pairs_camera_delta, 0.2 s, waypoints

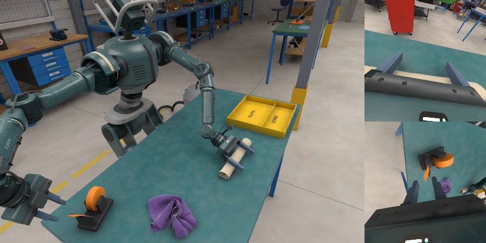R -350 247 633, 33 58 74, 19 -81 55, 34. L 274 162 969, 78 56 -28, -57 46 -68, 110. Base. Camera 693, -5 -85 -53

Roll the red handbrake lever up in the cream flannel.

R: position x=+1 y=+0 z=+0 rotation rx=+0.0 ry=+0.0 rz=+0.1 | L: position x=-13 y=+2 z=+11 rotation rx=+0.6 ry=+0.3 rz=+0.0 | base forward=+0 left=+0 turn_left=+0.0
